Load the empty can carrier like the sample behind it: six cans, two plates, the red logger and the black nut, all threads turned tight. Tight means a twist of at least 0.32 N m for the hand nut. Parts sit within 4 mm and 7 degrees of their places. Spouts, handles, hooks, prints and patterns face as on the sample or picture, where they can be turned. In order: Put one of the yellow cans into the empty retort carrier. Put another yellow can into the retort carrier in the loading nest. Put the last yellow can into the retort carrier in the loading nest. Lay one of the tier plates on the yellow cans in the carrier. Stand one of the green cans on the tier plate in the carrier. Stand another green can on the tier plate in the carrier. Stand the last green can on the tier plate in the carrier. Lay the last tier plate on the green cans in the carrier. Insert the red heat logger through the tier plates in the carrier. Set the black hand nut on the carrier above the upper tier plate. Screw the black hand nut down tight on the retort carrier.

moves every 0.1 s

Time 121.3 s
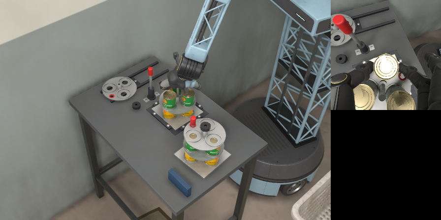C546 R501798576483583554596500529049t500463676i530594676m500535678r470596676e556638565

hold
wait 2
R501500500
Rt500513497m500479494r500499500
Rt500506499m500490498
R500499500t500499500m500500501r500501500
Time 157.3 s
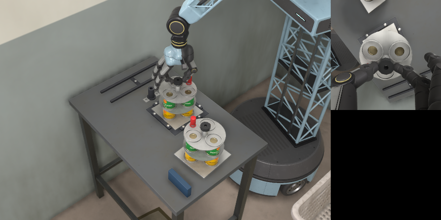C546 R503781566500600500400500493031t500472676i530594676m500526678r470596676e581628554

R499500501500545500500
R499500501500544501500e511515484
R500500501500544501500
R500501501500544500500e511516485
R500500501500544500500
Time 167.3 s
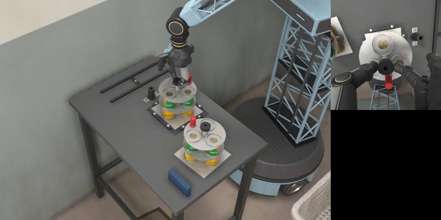C546 R503782567499600500461500592032t500471676i530598675m500526678r470598675e587635546

R500500501500543500500
R500500501500542500500
R500500501500542500500e508515488
R500500501500543500500
R500500500500543500500e509515489
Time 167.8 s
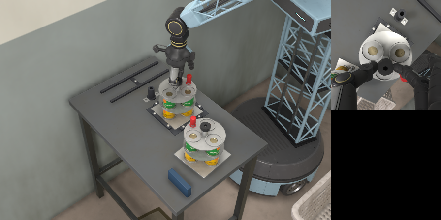C546 R503782567500600500539500592032t500471676i530598675m500525678r470598675e591643540

R500500501500542500500
R500500501500542500500
R500500501500543500500e506513492
R499500501500543500500
R499500501500541500500e506514492
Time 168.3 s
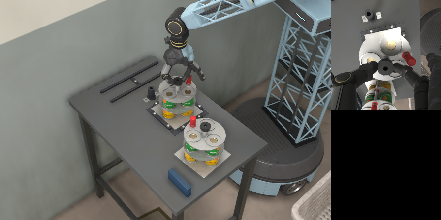C546 R503782567500600500593500536032t500471676i530598675m500526678r470598675e595650535

R499500501500540500500e509520489
R500500501500539500500
R500500501500526500500e504511495
R499500501500511500500
hold
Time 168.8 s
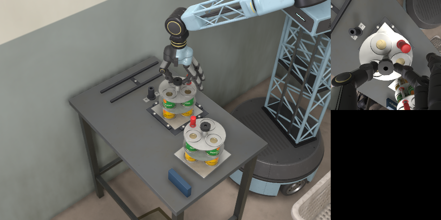C546 R503782567500600500598500482032t500471676i530598675m500526678r470598675e598657532

hold
R500500501500497500500t500510497m500485495r500500499
R500500501500495500500t500504499m500493498r500500499
R500500501500493500500t500499500m500500501r500501500
R500499501500489500500m500501500r500501500
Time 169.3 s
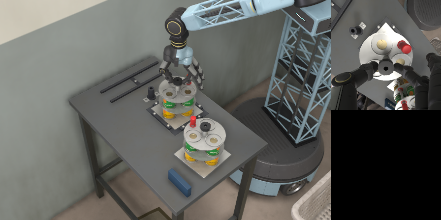C546 R503782567500600500599500488033t500471676i530598675m500527678r470599675e597656532

R500499501500476500500t500499500e499495502
R500499500500464500500t500499500m500500499
R500499500500458500500t500497500m500502500
R500499500500457500500t500494500i500506497m500505500r500506497e495489506
R500499500500458500500i500515491r500515491
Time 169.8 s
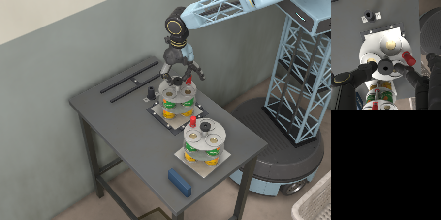C546 R503781567500600500587500549039t500468676i530599675m500530678r470599675e595651535

R500499500500458500500i500519487m500503500r500519487e496489506
R500499500500457500500t500500499i500516488r500516488
R500499500500457500500i500512491r500511491e495488507
R501499500500458500500t500501500i500509493m500499500r500508493
R500499500500458500500r500506496
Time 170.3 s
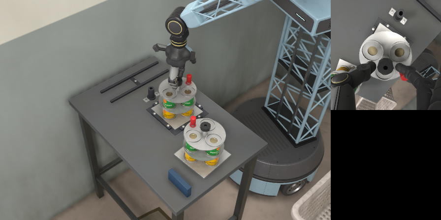C546 R503781567500600500526500597044t500465676i530622659m500533678r470621660e593645539

R500500500500458500500i500502498e493488509
R499500500500457500500i500501499
R501500500500457499500e492488510
R500499501500457500500i500503497
R500499500500457500500
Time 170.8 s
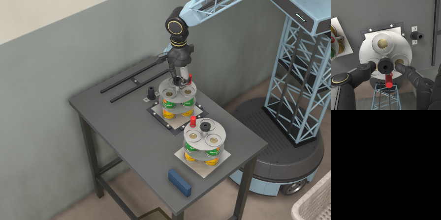C546 R503781567500600500448500586043t500465676i530623659m500532678r470624657e588637544

R500500501500456500500
R500500500500456500500e483478523
R500500500500456499500
R500499500500455499500
R500499500500455500500
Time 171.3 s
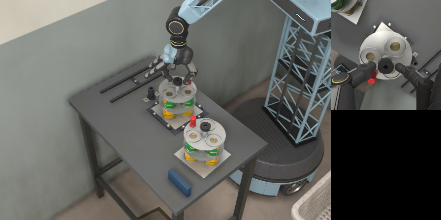C546 R503781567500600500402500519043t500465676i530623659m500532678r470624657e580627555

R500499500500454500500
R500500501500453500500e487488519
R500500500500452500500
R501500500500451499500e486489520
R500499500500450499500
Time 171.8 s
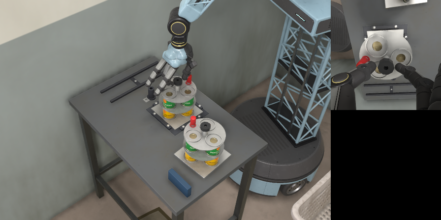C546 R503781567500600500423500436043t500465676i530623659m500532678r470624657e573620566

R500500501500449499500
R500500500499448500500e485490523
R500499500499447500500
R501500500500446500500
R500500500500445500500
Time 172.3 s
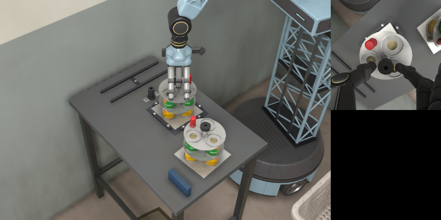C546 R503781567500600500512500401043t500465676i530623659m500532678r470624657e564615578

R500500500500445499500e485495524
R500500500500445499500
R500500500499445500500
R500500500499445500500e485498524
R500501500500446500500
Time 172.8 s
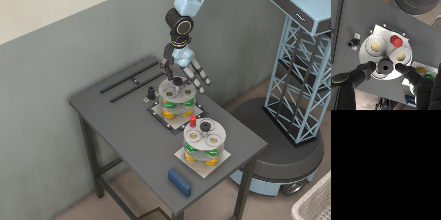C546 R503781567500600500592500460043t500465676i530622659m500532678r470624657e556613592

R500501499500446500500
R500501500499449499500
R500500501499468499500e491501514
R500500501500489500500
hold
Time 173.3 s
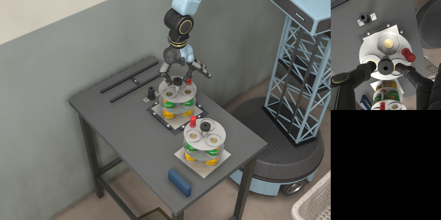C546 R503782567500600500596500529043t500465676i530623659m500532678r470624657e551613600

hold
hold
hold
R500500499500502500500t500504500i500502498m500496500e498500504
R500500500500504500500t500506500m500494500e497500505
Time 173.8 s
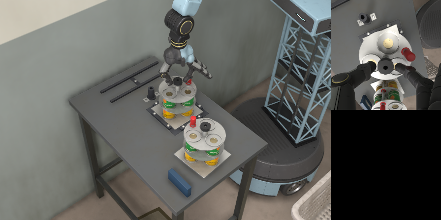C546 R503782567500600501596500527042t500466676i530622659m500531678r470624657e551613600

R499500502500507500500e498500504
R500500501500512500500t500505500m500494500
R500500500500528500500t500501499m500498499
R500500500500545500500t500505498i500502498m500492497r500498502
R500500500500554500500t500509497i500498502m500486495r500493506
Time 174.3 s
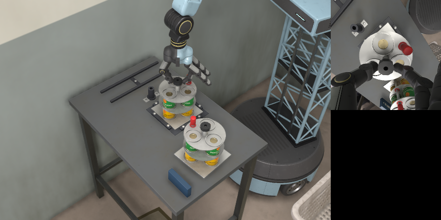C546 R502782567500600500599500485033t500470676i530621660m500527678r470624657e552613597

R500500500500555500500t500512497i500494505m500481494
R500500500500555500500t500511497i500492506m500482494r500492506e515501475
R500499500500555500500t500511497i500491506r500492506
R500499500501555500500i500493505r500492506
R499500501501555500500i500492505r500492505
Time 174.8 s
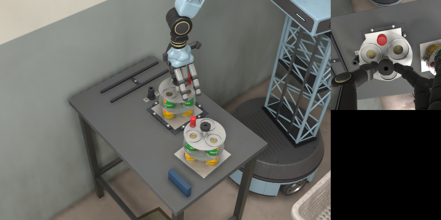C546 R503782567500600500537500407031t500472676i530611668m500526678r470613666e560614585

R499500501500555500500i500492505r500492505e516506474
R499500501500555500500r500492505
R499500501500554500500i500494503r500492505
R499500501501553500500i500495502m500482494r500492505
R499500502501552500500e518510474
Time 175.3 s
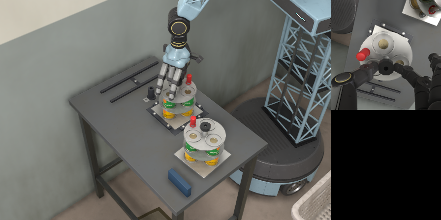C546 R503782567500600499440500420031t500472676i530601674m500526678r470601674e568618572

R499500502501551501500i500495502r500497501
R499500502500549501500i500495502
R499500502500548500500e515512477
R499500503500548500500r500497501
R500500502501547500500
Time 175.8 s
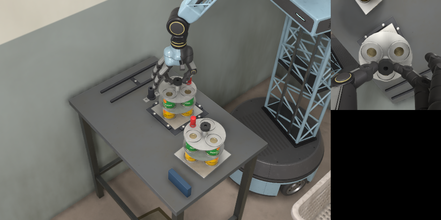C546 R503782567500600499400500500031t500472676i530595676m500526678r470597675e576624560

R500500503501546500500e514514480
R500500503500546500500
R500500503500546500500e513515482
R500500503500545500500
R500500502501545500500
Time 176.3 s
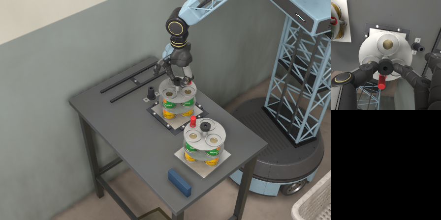C546 R502782567500600499435500576031t500471676i530595676m500525678r470595676e583632550

R500500502501544500500e511516484
R500500502500544500500
R500500502500544500500e510515486
R500500502500544500500
R500500502501543500500e510516487
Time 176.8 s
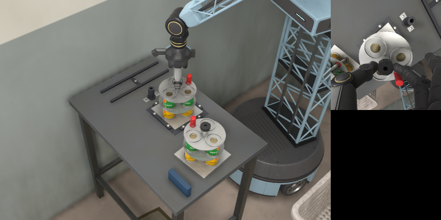C546 R502782567500600500512500599031t500471676i530595676m500525678r470595676e589640543

R500500502501542500500
R500500501500542500500e508514490
R500500502500543500500
R500500501500543500500e507514491
R500500501500542500500
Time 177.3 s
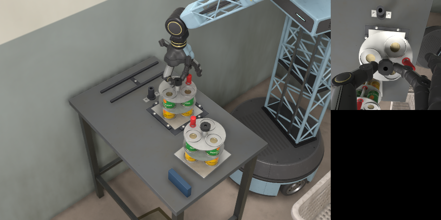C546 R503782567500600500579500561031t500471676i530595676m500525678r470595676e593647537

R499500502500542500500e506513492
R499500502500542500500
R499500501501540500500e509520489
R499500502500537500500e508520490
R499500502500523500500
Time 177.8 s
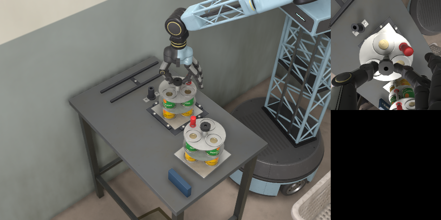C546 R503782567500600500600500490031t500472676i530595676m500526678r470595676e597655533

hold
hold
hold
R500500500500500500500
hold
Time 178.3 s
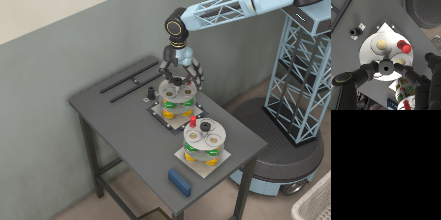C546 R503782567500600500598500482031t500473676i530595676m500527678r470595676e597656532

hold
hold
R500500500500500500500
hold
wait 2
R500500501500497500500t500507498m500487497
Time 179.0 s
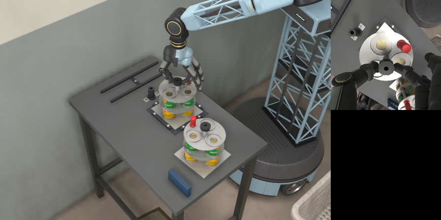C546 R503782567500600500598500482031t500473676i530595676m500527678r470595676e597656532

R500499502501494500500t500502499m500496499
R500499502501492500500t500499500m500501500
R500500501500489500500
R500500501500476500500t500499500e497495503
R500499501500464500500t500499500m500501500
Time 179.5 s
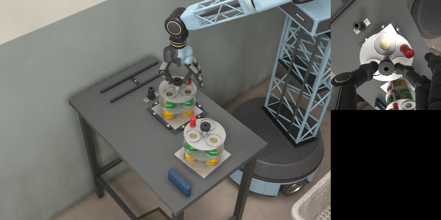C546 R502782567500600500599500511035t500471676i530595676m500529678r470595676e596654533

R500499500500458500500t500496500m500503500e496490505
R500498500500457500500t500495500m500504500
R500499500500457500500t500495500e495489506
R501499500500458500500t500497500i500505498m500501500r500505497
R500499500500458500500t500499500i500517491r500516491e494488508
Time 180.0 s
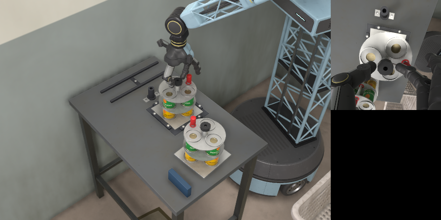C546 R502782567500600500562500579044t500466676i530597675m500533679r470597675e594648537

R500499500500458499500i500520489r500520488
R500499501500457500500i500519488r500519488e494488508
R500499500500457500500i500514489r500515489
R501500500500458500500i500510492r500511492
R500500500500458500500e492487511
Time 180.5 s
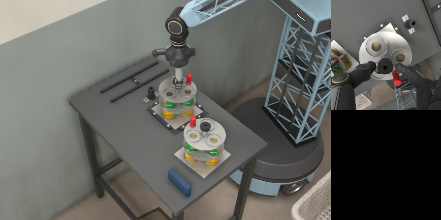C546 R502781567500600500487500599044t500466676i530623659m500532678r470623658e590641542

R500500501500458500500i500504497
R501499500500457500500e492487511
R500499501500456500500
R500500500500455499500e482476524
R500500500500455499500r500500499
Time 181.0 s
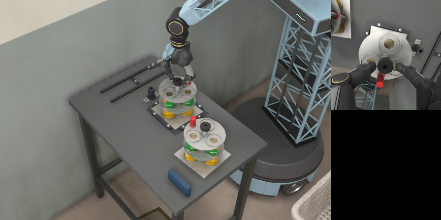C546 R503782567500600500418500557044t500466676i530625657m500532678r470624658e583632550

R499499500499454500500
R501500500500453500500r500501499
R501499499500453500500
R500499500500453499500e487488519
R499499501500452499500
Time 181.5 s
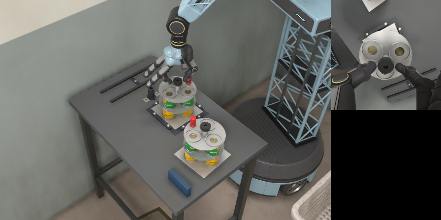C546 R502781567500600500404500473044t500466676i530625657m500532678r470625656e575623562

R500500500500452500500e486489520
R500500500499451500500
R501500501500450500500e486490522
R500500501500449500500
R500500499500448499500e485492522
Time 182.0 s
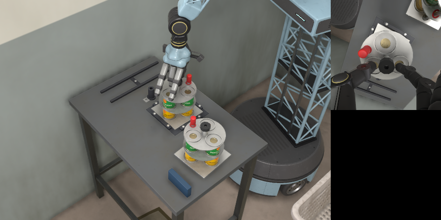C546 R503782567500600500465500406044t500466676i530625657m500532678r470625657e567617573

R500500500500446499500
R500499500499445500500e485493524
R500499500499445500500
R500500500500445500500
R500501500500445500500
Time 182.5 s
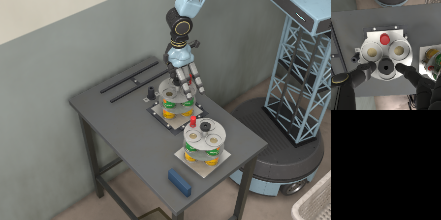C546 R503782567500600501563500422044t500466676i530625657m500532678r470625657e559614586

R500501500499446500500e485498524
R500500500499446499500
R500500500500445499500
R500501500500445500500
R500501500499452500500e488501520
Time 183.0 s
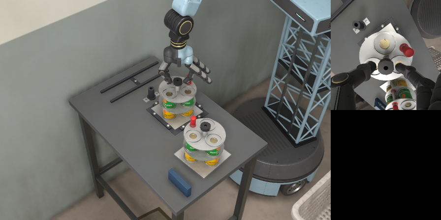C546 R502782567500600501599500513044t500466676i530625657m500532678r470625657e551613599

R501500500499473500500
hold
R500500500500500500500
hold
Rt500502500m500497500
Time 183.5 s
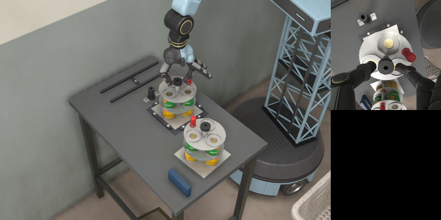C546 R502782567500600500596500528044t500466676i530625657m500532678r470625657e549614602

R500500501500503500500t500505500m500494500
R500500501500505500500e498500504
R500500501500507500500t500505500m500494500e498500505
R500500501500514500500t500501500m500497499
R501500500500532500500t500509497i500498502m500484494r500496504
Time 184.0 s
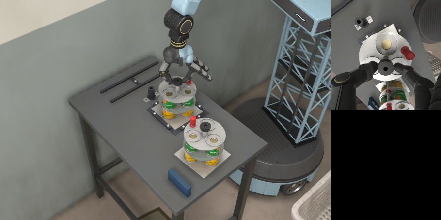C546 R502782568500600500600500510034t500470676i530625657m500527679r470625657e549614602

R500500499500548500500t500517494i500494505m500471488r500493506
R500500500500555500500t500522491i500491508m500466485r500493506
R499500500500555500500t500521492i500491507m500468486r500492506
R499499500501555500500t500522492i500492506m500467486r500492506
R499499500501555500500i500492506r500492506e517502472
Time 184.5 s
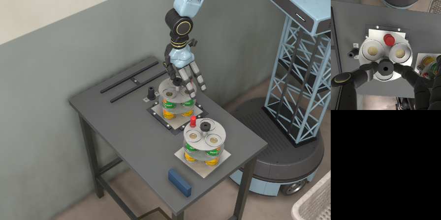C546 R503782567501600500561500420029t500472675i530614666m500525677r470614666e555614591

R499499501501555501500t500521493i500492505r500492505
R499499501501555501500i500492505r500492505
R499499501500555501500r500492505e517505474
R499500502500555501500i500494504r500492505
R499500502501554500500
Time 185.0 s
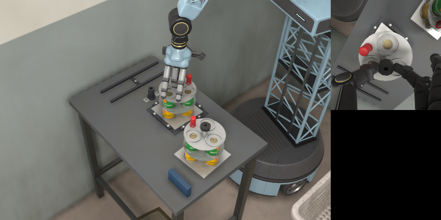C546 R503782567500600499463499407029t500473675i530604673m500525677r470602673e564616578

R498500502501553500500
R499500502501552500500i500499500e517511473
R499500503501551500500
R499500503501549500500e516512475
R499500503501548501500i500498501
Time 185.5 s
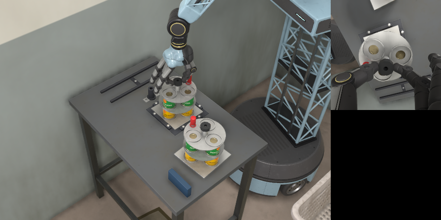C546 R503782566500600500403500476029t500472675i530602673m500525677r470600675e573621565

R499500503501548501500t500521492i500496502e516514477
R500500504500548500500
R500500504500548500500e514515480
R500500504500547500500e514516479
R500500503501546500500
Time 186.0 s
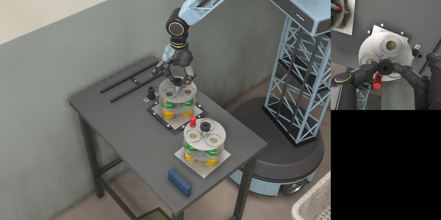C546 R502782567500600500421500561029t500472675i530598675m500524677r470600675e581629554

R500500503501545500500i500498500
R501500503500544500500e511514485
R501500503500544500500
R501500503500544500500i500499501
R501500503501544500500e510516486
